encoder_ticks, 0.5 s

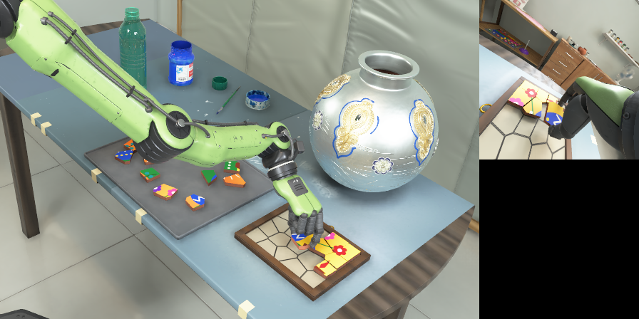R joints 10 46 51 -84 105, 293 -678 64, -14 -14 -98, -55 -81 19, 29, tips 15 16 124, 15 75 125, 6 45 63, -10 42 56. Torso joints 774. Base. Camera -671 -813 932, 78 24 -58, 35 -93 8
2166,2570,2625,1088,3246,29,15,16,124,15,75,125,6,45,63,-10,42,56,774,0,0,2048

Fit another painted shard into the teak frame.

2111,2591,2644,1164,3216,14,16,30,122,16,62,123,6,45,63,-10,42,56,774,0,0,2048
